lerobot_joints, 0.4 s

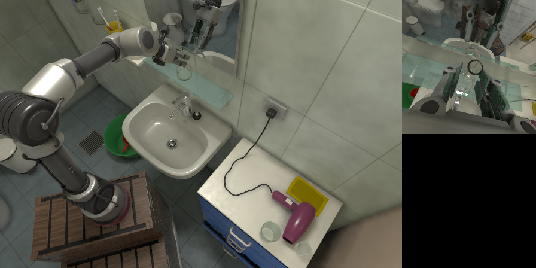R joints 37 2 108 -20 33 -150, 660 -520 397, 38 -52 -76, -81 -59 0, 39. Camera -98 -454 1112, 48 -8 -87, -24 -97 -5
{"j1.pos": 36.9, "j2.pos": 2.1, "j3.pos": 107.7, "j4.pos": -20.5, "j5.pos": 32.9, "j6.pos": -149.6, "grip.pos": 34}

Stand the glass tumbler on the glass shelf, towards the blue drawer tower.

{"j1.pos": 35.5, "j2.pos": -3.1, "j3.pos": 112.7, "j4.pos": -22.0, "j5.pos": 33.7, "j6.pos": -147.1, "grip.pos": 34}
